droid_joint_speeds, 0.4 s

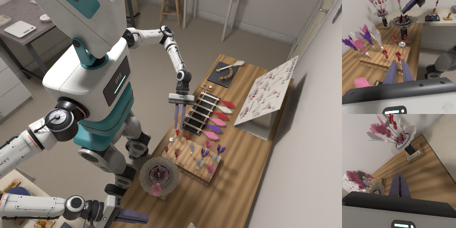R joints 79 118 -121 133 139 7 -12, 376 -398 136, 84 20 -50, -30 -59 -75, 4. L joints 42 61 -69 119 98 -35 -47, 382 57 96, 13 -81 -57, -99 -16 0, 18. Torso joints 373. Base. Camera 516 -488 1006, -18 55 -82, 96 29 -1

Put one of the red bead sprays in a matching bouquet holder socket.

[0.00, 0.00, 0.00, 0.00, 0.00, 0.00, 0.00, 0.95, 0.01, -0.10, -0.04, -0.04, -0.13, 0.01, 0.10, 0.86, 0.000, 0.000, 0.000, 0.000]
